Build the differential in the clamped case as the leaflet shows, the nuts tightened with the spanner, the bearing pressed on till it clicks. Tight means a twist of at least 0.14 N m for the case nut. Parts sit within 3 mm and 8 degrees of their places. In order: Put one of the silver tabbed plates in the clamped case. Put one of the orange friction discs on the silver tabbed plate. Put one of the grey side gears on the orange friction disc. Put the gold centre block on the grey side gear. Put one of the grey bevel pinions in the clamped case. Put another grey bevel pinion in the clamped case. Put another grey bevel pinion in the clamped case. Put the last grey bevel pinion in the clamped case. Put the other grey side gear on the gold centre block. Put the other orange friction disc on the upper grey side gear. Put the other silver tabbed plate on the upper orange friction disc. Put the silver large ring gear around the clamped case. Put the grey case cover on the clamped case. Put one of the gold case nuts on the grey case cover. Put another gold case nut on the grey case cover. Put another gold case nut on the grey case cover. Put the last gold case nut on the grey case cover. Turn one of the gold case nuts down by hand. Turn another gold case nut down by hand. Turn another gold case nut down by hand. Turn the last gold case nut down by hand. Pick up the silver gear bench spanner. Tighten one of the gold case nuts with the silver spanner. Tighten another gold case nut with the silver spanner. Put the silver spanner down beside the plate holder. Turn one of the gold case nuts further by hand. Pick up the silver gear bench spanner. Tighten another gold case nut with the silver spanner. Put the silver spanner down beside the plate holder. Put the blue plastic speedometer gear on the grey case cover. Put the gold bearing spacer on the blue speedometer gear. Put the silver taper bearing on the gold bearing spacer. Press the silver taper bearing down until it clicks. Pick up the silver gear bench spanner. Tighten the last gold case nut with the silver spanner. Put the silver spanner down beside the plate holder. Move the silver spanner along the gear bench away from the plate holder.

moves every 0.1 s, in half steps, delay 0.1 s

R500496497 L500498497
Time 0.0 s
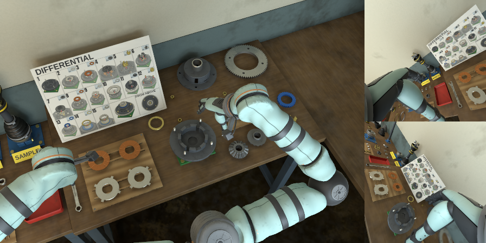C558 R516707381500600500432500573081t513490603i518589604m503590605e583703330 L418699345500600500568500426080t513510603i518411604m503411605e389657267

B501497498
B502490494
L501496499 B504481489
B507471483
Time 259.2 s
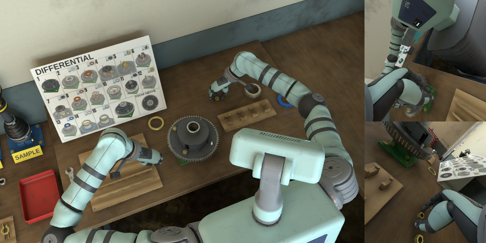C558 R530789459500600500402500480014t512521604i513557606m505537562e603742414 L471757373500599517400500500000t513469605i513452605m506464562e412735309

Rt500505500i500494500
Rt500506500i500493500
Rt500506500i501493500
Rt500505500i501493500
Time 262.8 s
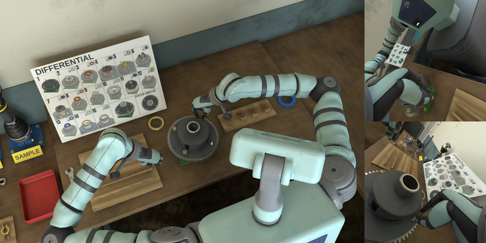C558 R511763422500600500403500525003t513528605i514548606m505538552e607723416 L471757373500599517400500500000t513469605i513452605m506464562e413735309

R503514500
R503512500
R503510497
R503508497
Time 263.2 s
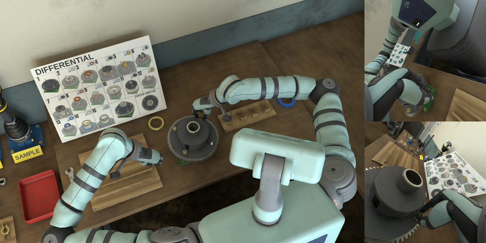C558 R511766422500600500403500525003t513528605i514548606m505538552e607725416 L471757373500599517400500500000t513469605i513452605m506464562e413735309

R501508499
R501510499
hold
hold
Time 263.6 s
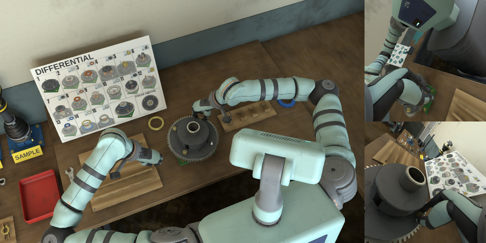C558 R511768422500600500403500525004t515527605i514549606m505538552e607726416 L470757373500599517400500500000t513469605i513452605m506464562e413735309

Rt501507498i501492497
Rt500502499i500497499
Rt500499500i500501500
Rt500499500i500501500
Rt500498500i500502500
Rt500498500i500502500
Rt499495500i499507500m500500501
Ri499507499m500500502
Rt499498500i499505499m500499504
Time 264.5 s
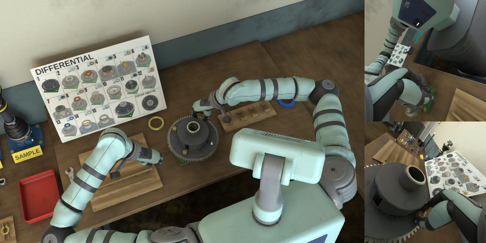C558 R511768422500600500403500525011t514523605i514554606m505538553e607726416 L471757373500599517400500500000t513469605i513452605m506464562e413735309

Rm500499507
Ri499500500m500499506
hold
Ri500499500m500500503
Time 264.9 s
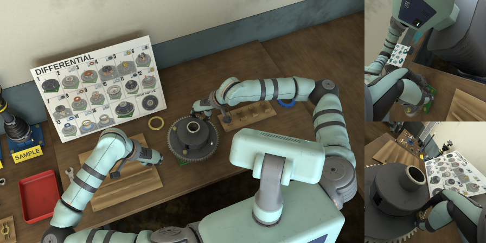C558 R511768422500600500403500525013t513522605i513558605m505537560e607726416 L471757373500599517400500500000t513469605i513452605m506464562e413735309

hold
hold
R503482500
R504462504
R511440515501496501500
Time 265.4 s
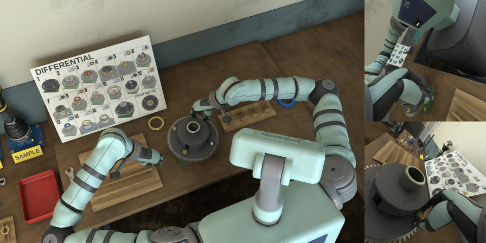C558 R511766423500600500403500525013t513522605i513557605m505537562e608723416 L471757373500599517400500500000t513469605i513452605m506464562e413735309

R520434528503490500500
R537474550507478499500
R550524571511468501500
R555548580513462502500
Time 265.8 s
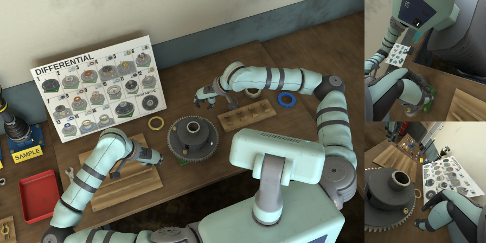C558 R517758431500600504401499513013t513522605i513557605m505537562e613723415 L470757373500598517400500500000t513469605i513452605m506464562e413735309

R557552578513462502500
R555552577514462501500
R554552575514462501500
R554552575513462499500
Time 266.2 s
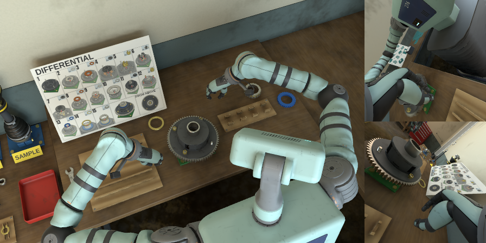C558 R529770449496599512401498485013t513522605i513557605m505537562e616733414 L471757373500599517400500500000t513469605i513452605m506464562e413735309

R550550571513464499500
R538538552511472501500
R525522534508482500500
R513506515
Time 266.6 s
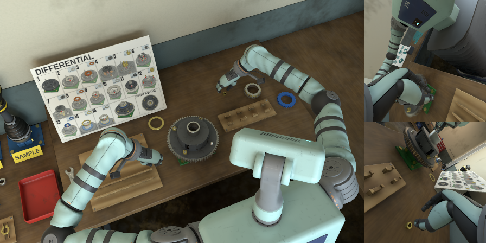C558 R538780463491598518408499462013t513522605i513557605m505537562e611738414 L471757373500599517400500500000t513469605i513452605m506464562e413735309

hold
hold
hold
hold
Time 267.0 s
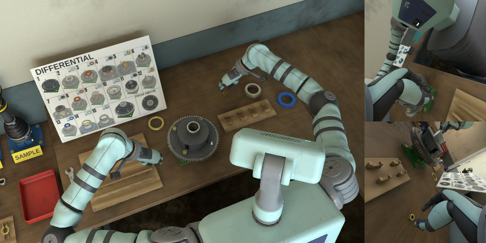C558 R539781465491598519408500460013t513522605i513557605m505537562e611738414 L471757373500599517400500500000t513469605i513452605m506464562e413735309

R500510500500496500500
R499520499500494500500
R499524499500494500500
R500526497500494500500
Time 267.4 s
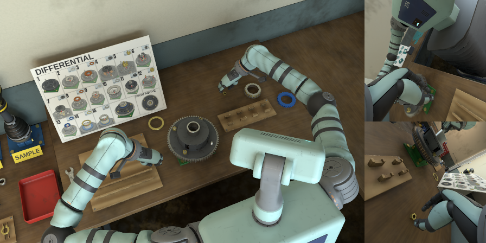C558 R538784465491598519410500457013t513522605i513557605m505537562e609740413 L471757373500599517400500500000t513469605i513452605m506464562e413735309

R500522497
R501514499
R501506499
hold
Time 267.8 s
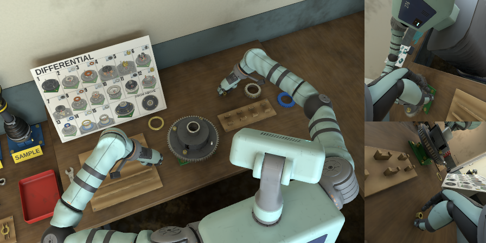C558 R538789465490598518410500455013t513522605i513557605m505537562e607742413 L471757373500599517400500500000t513469605i513452605m506464562e413735309

hold
hold
Rt500506500i500495500
hold
Rt500507500i500494500
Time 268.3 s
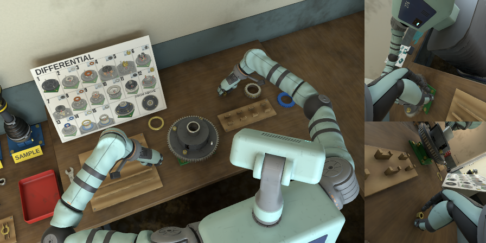C558 R538789465491598519410500456010t513523605i513555606m505537562e607742413 L471757373500599517400500500000t513469605i513452605m506464562e413735309

Rt500507499i500494500
Rt500508499i500494500
Rt501505500i501495500
Rt501505498i501495498
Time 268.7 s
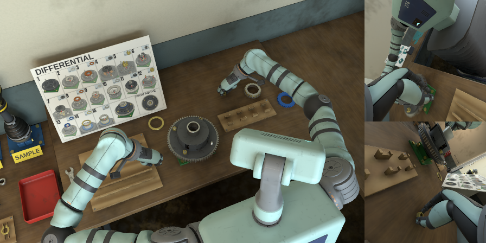C558 R538789465491598518410500455003t512528605i513549606m505537562e607742413 L471757373500599517400500500000t513469605i513452605m506464562e413735309

Rt501510496i501492496m500500497
Ri501491496
Rt501510497i502490497
R503498497m500500497
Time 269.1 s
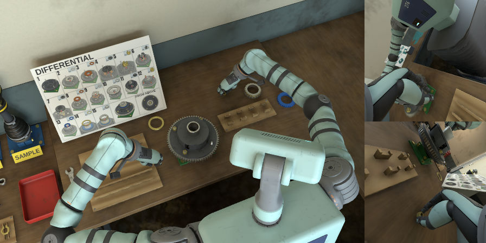C558 R538789465490598518410500455002t512528604i513549605m505537560e607742413 L471757373500599517400500500000t513469605i513452605m506464562e413735309

hold
hold
R502486496m500500497
R500474492
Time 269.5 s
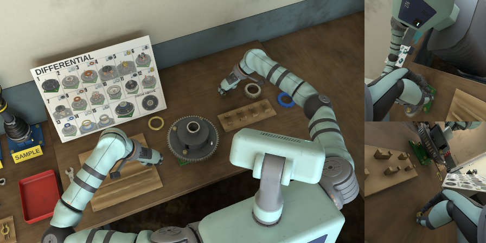C558 R538789465490598518410500455002t512528604i514549606m505537557e608742413 L471757373500599517400500500000t513469605i513452605m506464562e413735309

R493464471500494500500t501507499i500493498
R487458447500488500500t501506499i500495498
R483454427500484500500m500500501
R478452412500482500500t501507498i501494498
